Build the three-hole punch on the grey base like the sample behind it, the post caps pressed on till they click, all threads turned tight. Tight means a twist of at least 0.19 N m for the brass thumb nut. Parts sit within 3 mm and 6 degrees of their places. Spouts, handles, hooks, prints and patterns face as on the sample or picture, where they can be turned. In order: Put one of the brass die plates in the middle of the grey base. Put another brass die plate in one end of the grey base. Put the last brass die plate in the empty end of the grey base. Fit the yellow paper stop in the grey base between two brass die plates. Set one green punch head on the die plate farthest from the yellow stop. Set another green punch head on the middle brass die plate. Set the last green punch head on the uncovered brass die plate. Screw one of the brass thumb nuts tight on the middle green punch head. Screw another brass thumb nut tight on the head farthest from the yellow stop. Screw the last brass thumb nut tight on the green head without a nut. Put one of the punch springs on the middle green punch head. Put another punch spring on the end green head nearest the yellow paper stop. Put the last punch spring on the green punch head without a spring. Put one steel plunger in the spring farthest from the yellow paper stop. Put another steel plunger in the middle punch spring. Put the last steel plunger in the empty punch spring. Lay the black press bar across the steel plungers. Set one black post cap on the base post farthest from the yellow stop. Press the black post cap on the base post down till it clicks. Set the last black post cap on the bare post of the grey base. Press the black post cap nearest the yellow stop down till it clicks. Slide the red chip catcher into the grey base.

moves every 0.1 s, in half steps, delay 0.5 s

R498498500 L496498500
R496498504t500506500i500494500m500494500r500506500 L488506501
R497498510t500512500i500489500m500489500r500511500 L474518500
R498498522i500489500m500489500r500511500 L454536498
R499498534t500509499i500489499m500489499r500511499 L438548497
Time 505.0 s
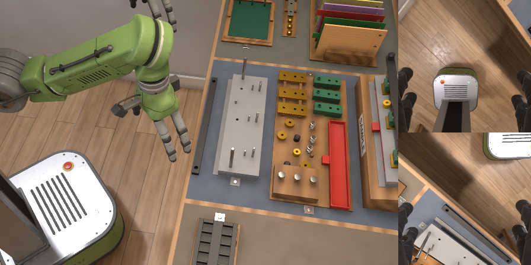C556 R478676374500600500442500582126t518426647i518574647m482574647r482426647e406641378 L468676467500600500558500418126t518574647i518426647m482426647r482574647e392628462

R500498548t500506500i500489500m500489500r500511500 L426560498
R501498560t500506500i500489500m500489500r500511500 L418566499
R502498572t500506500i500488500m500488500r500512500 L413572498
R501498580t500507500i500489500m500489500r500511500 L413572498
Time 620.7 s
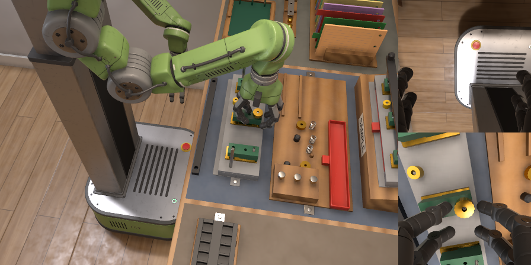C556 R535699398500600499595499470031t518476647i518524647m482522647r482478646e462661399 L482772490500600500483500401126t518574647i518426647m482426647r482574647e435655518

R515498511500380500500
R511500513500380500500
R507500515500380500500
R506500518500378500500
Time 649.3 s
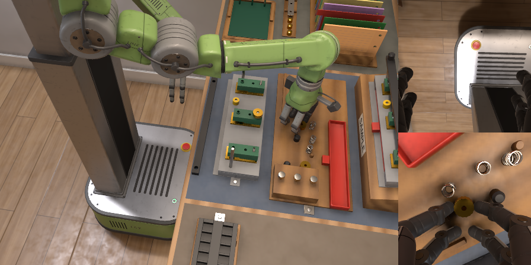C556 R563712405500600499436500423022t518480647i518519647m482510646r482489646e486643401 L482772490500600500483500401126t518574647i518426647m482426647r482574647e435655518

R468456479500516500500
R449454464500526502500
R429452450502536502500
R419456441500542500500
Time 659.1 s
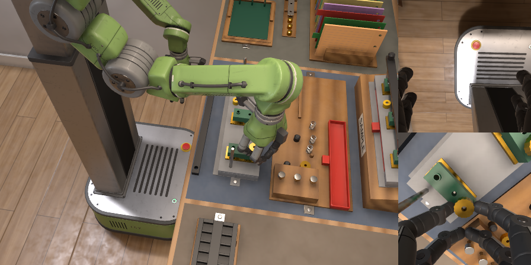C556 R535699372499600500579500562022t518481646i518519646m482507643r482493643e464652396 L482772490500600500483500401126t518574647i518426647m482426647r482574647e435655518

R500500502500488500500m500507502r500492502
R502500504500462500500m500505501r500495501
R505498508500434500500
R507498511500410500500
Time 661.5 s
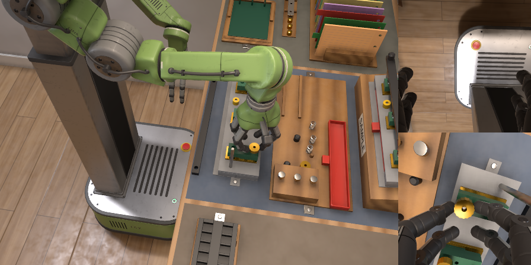C556 R532699380500600499400500498019t518483646i518518646m482509643r482492643e458643398 L482772490500600500483500401126t518574647i518426647m482426647r482574647e435655518

R509498485500612500500t500517493i500474489m500489495r500511495
R507498485498612500500t500516493i500477490m500491496r500509496
R503498484498612500500t500514494i500479491m500494497r500507497
R499498484500612500500t500513495i500481493m500495498r500505498e504510498
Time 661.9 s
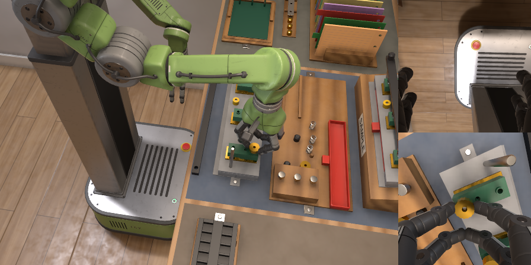C556 R535699379499600500427500568018t518483646i518517646m482505642r482495641e461646397 L482772490500600500483500401126t518574647i518426647m482426647r482574647e435655518

R497498484500612500500t500512495i500482493m500496498r500504498e502506498
R493498485500612500500t500512496i500483494m500497499r500503499
R491498489500596500500t500507498i500490497m500498499r500502499
R493500493500566500500t500501500i500499500m500499500r500501500
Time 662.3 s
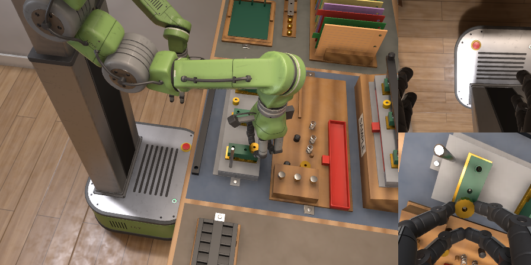C556 R536699376499600500498500600018t518483646i518518646m482506642r482494642e464650396 L482772490500600500483500401126t518574647i518426647m482426647r482574647e435655518

R498500496500534500500t500500499i500501500m500501500r500499500
R498500498500514500500t500499500i500502500m500501500r500499500
R500500500t500499500i500502500m500502500r500498500
Rt500498500i500503500m500503500r500497500
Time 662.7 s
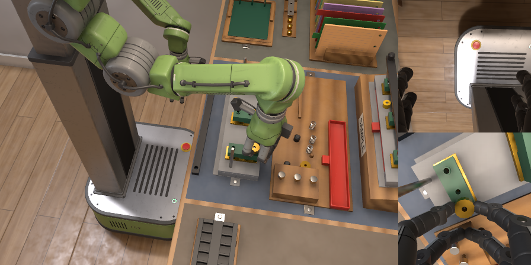C556 R535699373500600501568500574019t518482647i518518646m482507643r482494642e464652396 L482772490500600500483500401126t518574647i518426647m482426647r482574647e435655518

Rt500495500i500504500m500510502r500490502
Rt500494500i500503500m500512503r500488503
Rt500497500m500511503r500489503
R500500502500492500500t500500499m500508502r500492502
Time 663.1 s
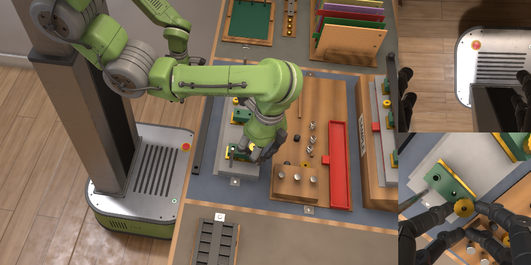C556 R535699372500600501579500561023t518480647i518520647m482508643r482492643e464652396 L482772490500600500483500401126t518574647i518426647m482426647r482574647e435655518

R502500504500468500500t500502500
R505500508500440500500t500501500r500497501
R507498509500412500500
R505500514500396500500
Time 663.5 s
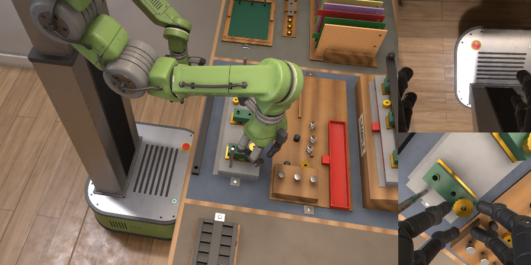C556 R535699372500600501579500562032t518475647i518523647m482519645r482482645e464652396 L482772490500600500483500401126t518574647i518426647m482426647r482574647e435655518

R503498516500390500500
R502498518500388500500
R497500516500388498500
R493500517500388498500
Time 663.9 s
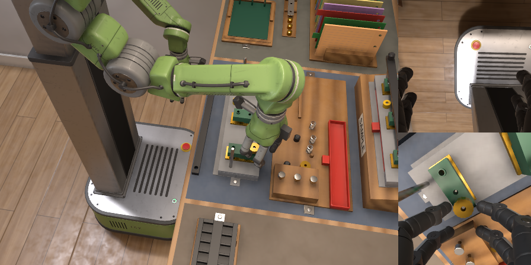C556 R536699374499600501549500587031t518476647i518523647m482523646r482477647e464651396 L482772490500600500483500401126t518574647i518426647m482426647r482574647e435655518

R489500515500388500500
R487500513500390500500
R487500511500388500500e482478506 Le500500500
R485498507500388500500t500504500i500495500m500497501r500504500
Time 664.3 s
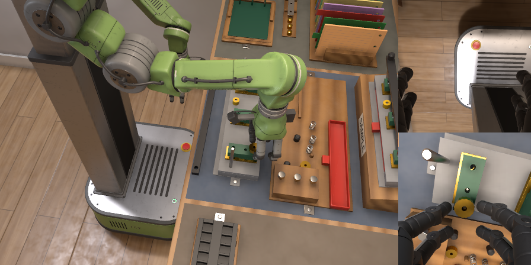C556 R536699377499600500473500596031t518476647i518523647m482523646r482477647e463648397 L482772490500600500483500401126t518574647i518426647m482426647r482574647e435655518

R482498504500390500500t500505500i500494500m500496501r500505500
R484500501500400500500t500505500m500495500r500505500
R488500499500428500500t500505500i500495500m500494500r500505500
Rt500507497i500489496m500489496r500510496
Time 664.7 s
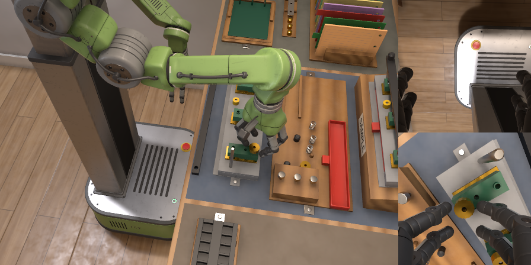C556 R534699380500600500412500547031t518476647i518523647m482523646r482477647e460645398 L482772490500600500483500401126t518574647i518426647m482426647r482574647e435655518

R502500500500516500500t500516492i500475488m500477489r500523489
R508500501500554500500t500521489i500469483m500473485r500527485
R514500499500586500500t500518492i500474487m500484491r500516492
R516498497500604500500t500519492i500473488m500486494r500513494
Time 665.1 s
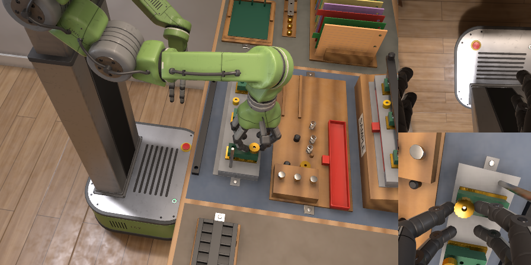C556 R531699380500600499402500481022t518481647i518519647m482518647r482482647e457642399 L482772490500600500483500401126t518574647i518426647m482426647r482574647e435656518

R516498495500610500500i500473487r500514494
R515498491500612500500
R513498487500612500500t500518493i500474488m500487494r500513494
R511498485500612500500t500517493i500475489m500488494r500512494
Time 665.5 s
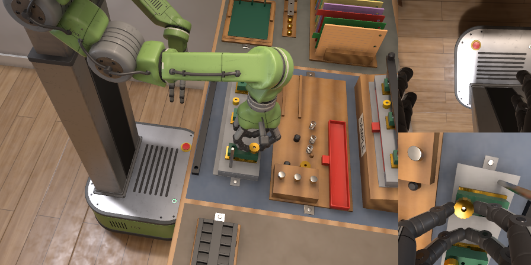C556 R532699380500600500401500512018t518483646i518517646m482505641r482495641e458643398 L482772490500600500483500401126t518574647i518426647m482426647r482574647e435655518

R507498485498612500500t500516494i500476490m500490495r500510495e512508495
R503498484498612500500t501515495i500478491m500491496r500509496
R501498484500612500500t501514495i500479491m500492496r500507497
R496500482500612500500t500513495i500481492m500494497r500506497
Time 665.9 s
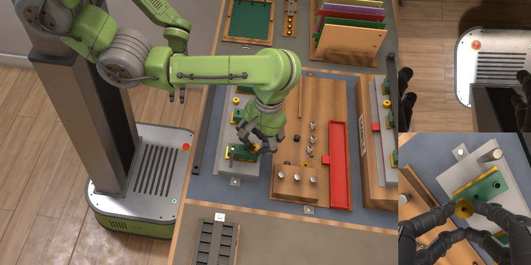C556 R535699379499600500439499579018t518483646i518517646m482505642r482495642e462647397 L482772490500600500483500401126t518574647i518426647m482426647r482574647e435655518

R493500485500612500500t500512495i500483493m500496498r500504498
R491498487500602500500t500507497i500489496m500497499r500503499
R493498491500572500500t500502500i500497500m500499500r500501500
R495500494500540500500t500499500i500501500m500501500r500499500
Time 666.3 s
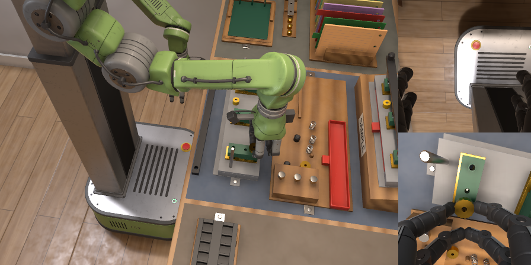C556 R536699375499600500514500599019t519482647i518517646m482506643r482494642e464650396 L482772490500600500483500401126t518574647i518426647m482426647r482574647e435655518

R498500498500516500500t500499500i500501500
Rt500498500i500502500m500502500r500498500
Rt500498500m500502500r500498500
Rt500494499i500505499m500510501r500490501
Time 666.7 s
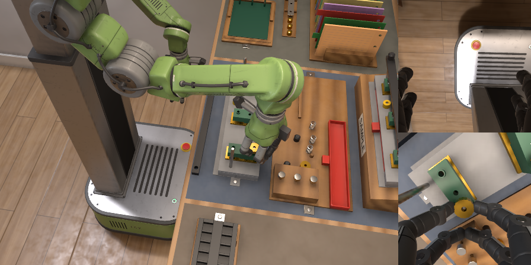C556 R535699373500600501574500567020t518482647i518518647m482506643r482493643e464653396 L482772490500600500483500401126t518574647i518426647m482426647r482574647e435655518

Rt500496499m500512502r500488502
Rt500498500i500503500m500512503r500488503
R500498502500492500500m500508502
R502498504500468500500r500495502
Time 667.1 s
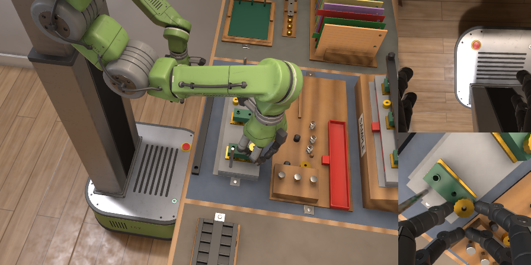C556 R535699372500600501579500562024t518480647i518520647m482508643r482492643e464653396 L482772490500600500483500401126t518574647i518426647m482426647r482574647e435655518

R505500508500440500500m500503501
R507500511500414500500
R507500513500398500500
R503500516500390500500
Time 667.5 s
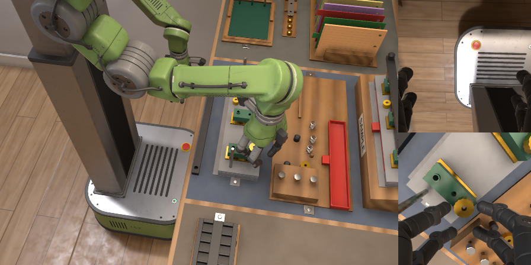C556 R535699372500600501577500563032t518476647i518524647m482521646r482480646e464653396 L482772490500600500483500401126t518574647i518426647m482426647r482574647e435655518

R500500518500388500500
R498498518500388500500
R493498517500388500500
R491500515500388500500
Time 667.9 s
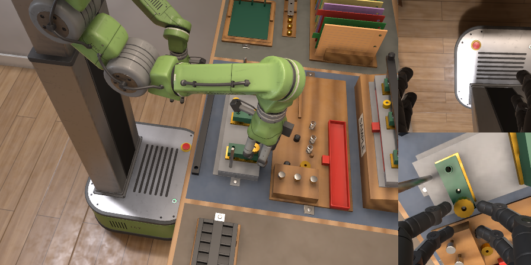C556 R536699374499600500532500595032t518476647i518524647m482523647r482477647e464651396 L482772490500600500483500401126t518574647i518426647m482426647r482574647e435655518

R489500513500388498500
R487500509500388498500
R483500508500390500500t500504500i500495500m500496500r500504500e480478506 Le500500502
R482500504500388500500t500505500i500494500m500495500r500505500
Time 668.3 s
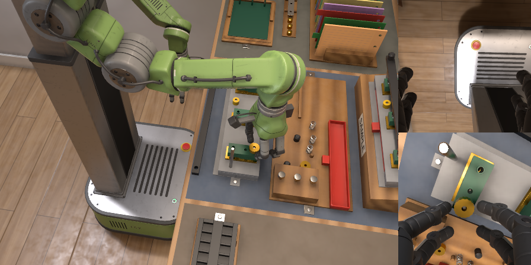C556 R536699378499600500454500589032t518476647i518524647m482523647r482477647e463648397 L482772490500600500483500401126t518574647i518426647m482426647r482574647e435655518

R484498501500398500500t500505500m500495500
R488500499500428500500t500505500i500495500m500495500r500505500
Rt500507497i500488495m500490496r500510496
R502500500500516500500t500517492i500474488m500476489r500524489
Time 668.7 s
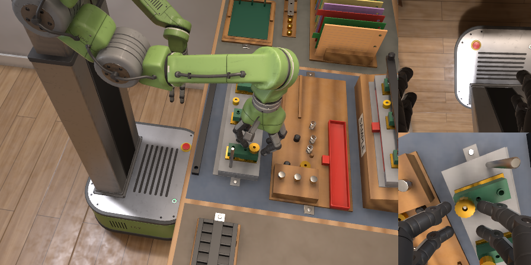C556 R533699380500600499404500529030t518477647i518523647m482523647r482477647e459645398 L482772490500600500483500401126t518574647i518426647m482426647r482574647e435655518

R508500501500556500500t500523488i500467481m500470483r500530483
R514498499500586500500t500520491i500472486m500481490r500519490
R516498497500604500500t500520492i500471487m500485493r500515493
R516498495500610500500t500519492i500472487m500486493r500514493
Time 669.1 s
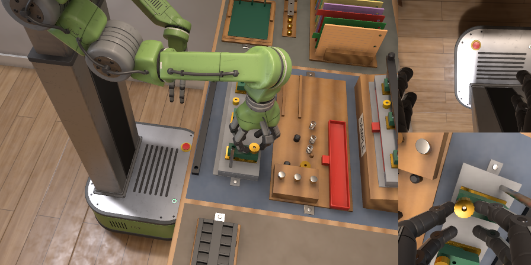C556 R531699380500600499403500477021t518482647i518518647m482516646r482484646e456642399 L482772490500600500483500401126t518574647i518426647m482426647r482574647e435655518

R515498491500612500500i500473488m500486494r500513494
R513498487500612500500t500517493i500474489m500488495r500512495
R509498485500612500500t500516494i500476490m500490496r500510496
R507498485500612500500t500514494i500478490m500492496r500508496
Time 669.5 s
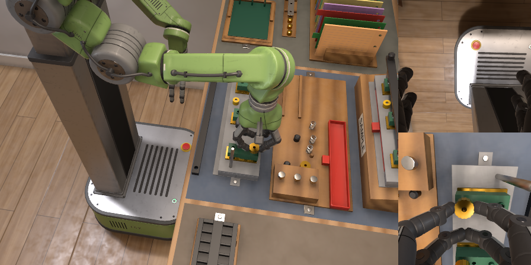C556 R533699380500600500405500531018t518483646i518517646m482505641r482495641e459645398 L482772490500600500483500401126t518574647i518426647m482426647r482574647e435655518

R503498484500612500500t500513495i500480492m500494497r500506497
R501498484500610500500t500511496i500482493m500496498r500504498e506508495
R497498484500612500500i500484494m500497499r500503499
R493498485500612500500t500510496i500485494m500498499r500502499
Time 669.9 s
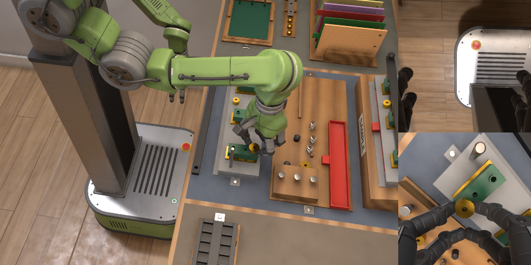C556 R536699378500600500456500590018t518483646i518517647m482506642r482495642e463648397 L482772490500600500483500401126t518574647i518426647m482426647r482574647e435655518

R493500487500602500500t500507497i500490496m500498499r500502499
R493500491500572502500t500502500i500497500m500499500r500501500
R495498494500540502500t500499500i500501500m500501500r500499500
R498498498500516500500t500499500i500501500
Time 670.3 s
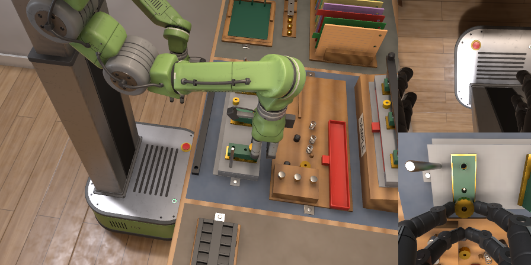C556 R536699374500600501534500594019t518482646i518517647m482506643r482494642e464651396 L482772490500600500483500401126t518574647i518426647m482426647r482574647e435655518

Rt500498500i500502500m500502500r500498500
Rt500498500i500502500m500503500r500497500
Rt500495499i500505499m500510501r500490501
Rt500496499i500504499m500512502r500488502
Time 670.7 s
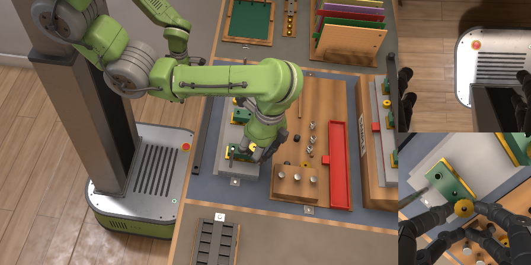C556 R535699372500600501577500563021t518481647i518519647m482507643r482493643e464653396 L482772490500600500483500401126t518574647i518426647m482426647r482574647e435655518

Rt500498500m500511503r500489503
R500500502500496500500i500501500m500507502r500492502
R502500504500474500500m500504502r500495502
R505500506500446500500m500503501
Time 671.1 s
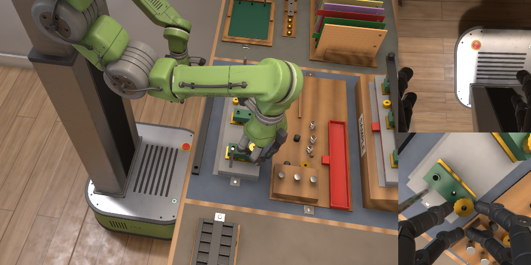C556 R535699372500600501579500562027t518478647i518521647m482511643r482490643e464653396 L482772490500600500483500401126t518574647i518426647m482426647r482574647e435655518

R507500509500418500500
R507500513500398500500
R505500516500390500500
R502500518500390500500
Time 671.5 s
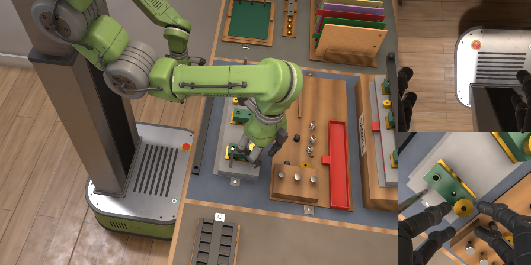C556 R535699373500600501574500567032t518476647i518524646m482521646r482478646e464653396 L482772490500600500483500401126t518574647i518426647m482426647r482574647e435655518

R498498518500388500500
R493498517500388500500e486480505 Le500500502
R491498515500388498500e482480506
R489500513500390500500e482482506 Le502498498
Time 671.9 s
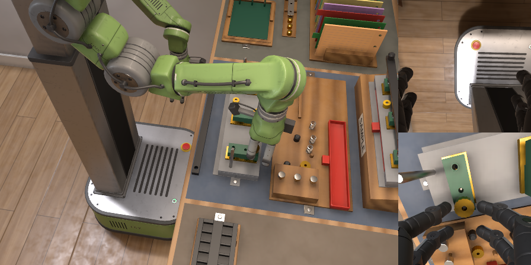C556 R536699375499600500516500599032t518476647i518524646m482523647r482477647e464651396 L482772490500600500483500401126t518574647i518426647m482426647r482574647e435655518

R487500511500388500500
R483500510500388500500t500503500i500498500m500497500r500503500
R482500504500388500500t500505500i500496500m500495500r500505500
R484500501500394500500t500505500i500496500m500495500
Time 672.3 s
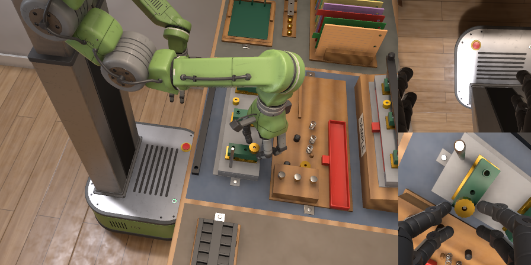C556 R535699379499600500440500580032t518476647i518524646m482523647r482477647e462647397 L482772490500600500483500401126t518574647i518426647m482426647r482574647e435655518

R488500499500422500500t500505500i500496500m500495500r500505500
R492500501500458500500t500504500i500496500m500496500r500504500
R500500500500506500500t500501500i500496500
R506500501502548500500t500506498i500493498m500493498r500507498
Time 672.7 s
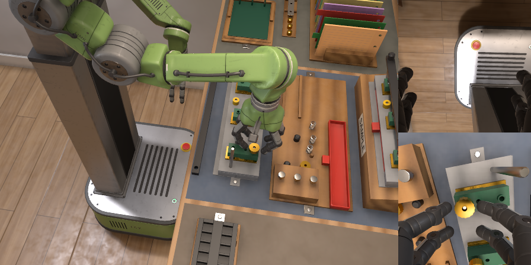C556 R533699380500600499401500513028t518479647i518522646m482521647r482479647e458644398 L482772490500600500483500401126t518574647i518426647m482426647r482574647e435655518

R512500499502582500500t500515494i500481492m500481492r500519492
R516500497500602500500t500521490i500474487m500475487r500525487
R516500495500610500500t500517493i500478491m500484492r500516492
R513498493500612500500t500515494i500481493m500491496r500509496
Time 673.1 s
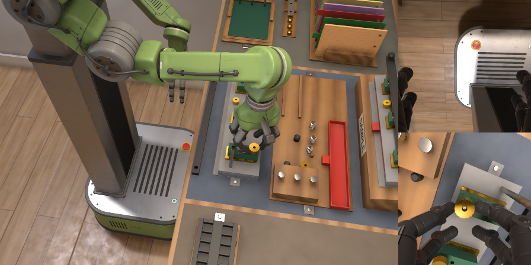C556 R531699380500600499402500481022t518482647i518519647m482516647r482484647e456643399 L482772490500600500483500401126t518574647i518426647m482426647r482574647e435655518

R511498489500612500500t500513495i500483494m500494498r500506498
R509498487500612500500t500512496i500484495m500495499r500505499
R507498485500612500500t501511496i500486495m500496499r500503499
R505500484500612500500t501510497i500488496m500498499r500502499e512510495
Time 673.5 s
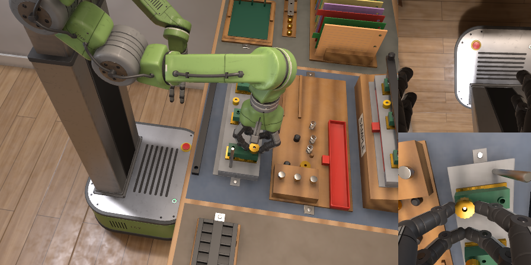C556 R534699380500600500411500545018t518483646i518518646m482505642r482495642e460646398 L482772490500600500483500401126t518574647i518426647m482426647r482574647e435655518

R501500484500612500500t500508498i500490497m500500499r500500499e508506495
R497500484500612500500t500507498i500492498m500502501r500498501
R493500485500612500500t500506498i500494498m500503501r500497501
R493500487500606500500t500504499i500496499
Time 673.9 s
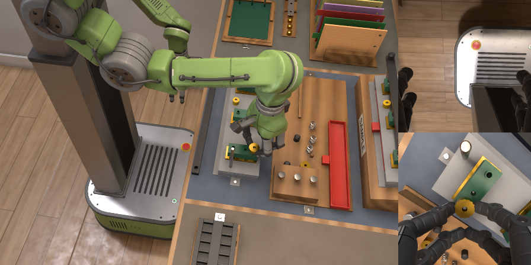C556 R536699377500600500471500596019t518483647i518518646m482506643r482494643e463649397 L482772490500600500483500401126t518574647i518426647m482426647r482574647e435655518

R493500491500578500500t500501500i500498500m500500499r500500499
R495500494500546500500t500499500i500501500m500499499r500501499
R498500498500520500500m500500499r500500499
Rt500498500i500502500m500501500r500499500
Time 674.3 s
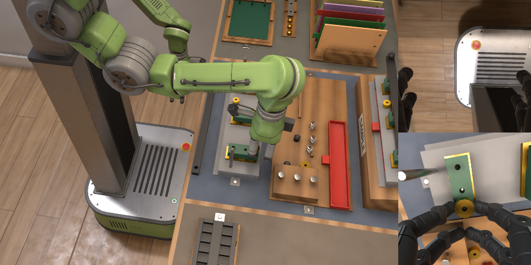C556 R536699374500600500548500588020t518483647i518519647m482508644r482492644e464651396 L482772490500600500483500401126t518574647i518426647m482426647r482574647e435655518

Rt500498499i500502499m500503500r500497500
R500500500500500500500t500495499i500505499m500508501r500492501
Ri500504500m500511502r500489502
Rt500497500i500502501m500511503r500489503
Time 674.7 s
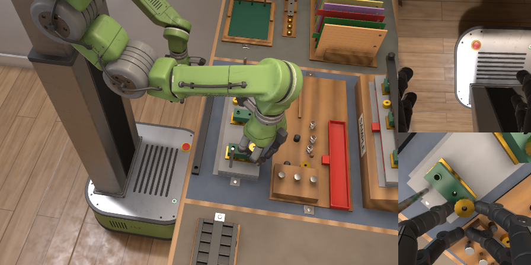C556 R535699372500600500578500562023t518481648i518520647m482508643r482492643e464653396 L482772490500600500483500401126t518574647i518426647m482426647r482574647e435655518

R500498502500494500500m500508502r500492502
R502498504500470500500t500501500i500499500
R505500508500442500500m500503501r500497501
R507500511500416500500
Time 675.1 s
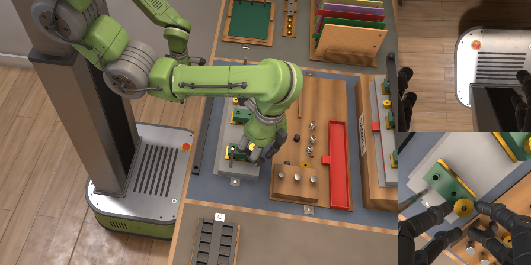C556 R535699372500600500579500562031t518476647i518523646m482514644r482485644e464653396 L482772490500600500483500401126t518574647i518426647m482426647r482574647e435655518

R507500513500398500500
R503500516500390500500
R500500518500388500500
R497498516500388500500
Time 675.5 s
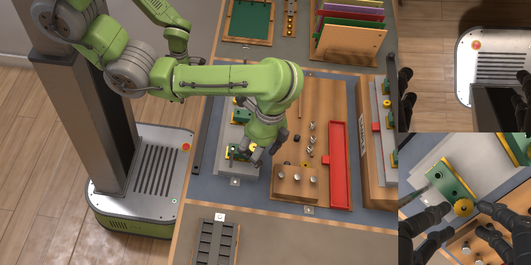C556 R535699373500600500564500577031t518476647i518523647m482522646r482478646e464652396 L482772490500600500483500401126t518574647i518426647m482426647r482574647e435655518

R493498517500388500500
R491500515500390500500
R489500513500390500500e482480506 Le498500500
R487500509500388500500
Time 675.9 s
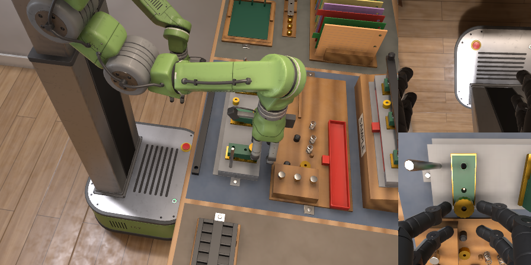C556 R536699376499600500494500600031t518476647i518523647m482523647r482477647e464650396 L482772490500600500483500401126t518574647i518426647m482426647r482574647e435655518

R485498507500388500500t500504500i500496500m500496500r500504500
R482500504500388500500t500505500i500495500m500495500r500505500
R482500504500396500500t500505500i500495500m500495500r500505500
R488500501500426500500t500505500i500495500m500495500r500505500
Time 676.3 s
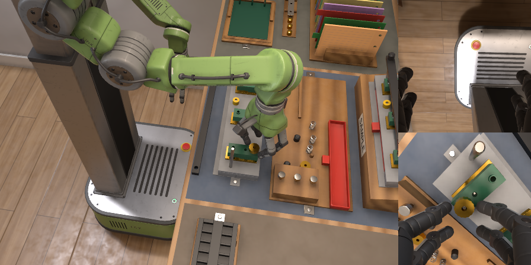C556 R535699379499600499425500566031t518476647i518523647m482523647r482477647e461646397 L482772490500600500483500401126t518574647i518426647m482426647r482574647e435655518

R494498499500464500500t500508497i500488496m500488496r500512496
R502500500502510500500t500517492i500475488m500476488r500524488
R508500499500552500500t500522489i500469484m500472485r500528485
R514498499500584500500t500518492i500475488m500484492r500516492
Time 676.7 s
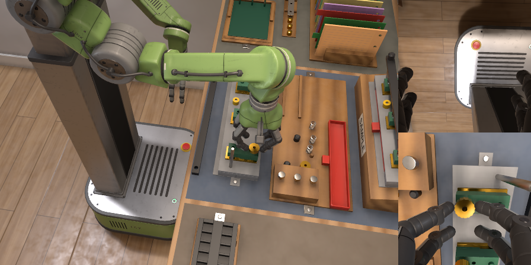C556 R532699380500600499400500493023t518480647i518520647m482519647r482481647e457643398 L482772490500600500483500401126t518574647i518426647m482426647r482574647e435656518

R516498497500602500500t500518493i500474489m500487495r500512495
R515498493500610500500i500475489m500489495
R515498491500612500500t500517494i500476490m500489496r500511496
R513500489500614500500t500515494i500478491m500491496r500509496
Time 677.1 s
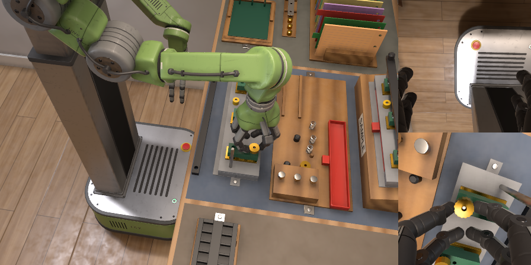C556 R532699380500600500400500493018t518483646i518517646m482505641r482495641e457643398 L482772490500600500483500401126t518574647i518426647m482426647r482574647e435656518

R509498485498612500500t500513495i500480492m500494497r500507497e514508495
R505498484500612500500t500511496i500483494m500496498r500504498
R503500484500612500500t500509497i500486495m500499500r500501500
R501500484500612500500t500508497i500488496m500501500r500499500
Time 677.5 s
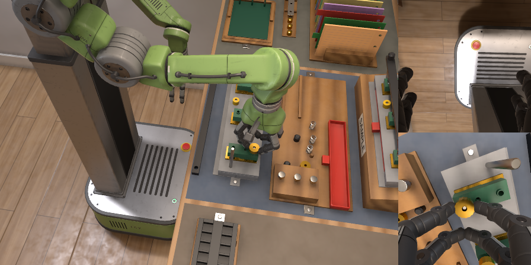C556 R535699379499600500423500564018t518483646i518518646m482505642r482494642e461647397 L482772490500600500483500401126t518574647i518426647m482426647r482574647e435656518

R497500484500610500500t500507498i500489497m500501501r500498501
R493500485500612500500t500506498i500491497m500502501r500498501
R491500487500604500500t500504499i500494498
R493500491500576500500t500501500i500498500m500500499r500501500
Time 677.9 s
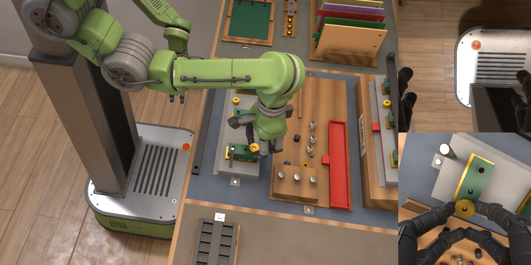C556 R536699376500600500493500600019t518483647i518518647m482506643r482494643e464649397 L482772490500600500483500401126t518574647i518426647m482426647r482574647e435655518

R496500496500544500500t500499500i500501500m500500499r500501499
R498500498500518502500i500501500m500501500r500499500
Rt500499499i500502499m500502500
R500500500t500498499i500502499m500503500r500497500
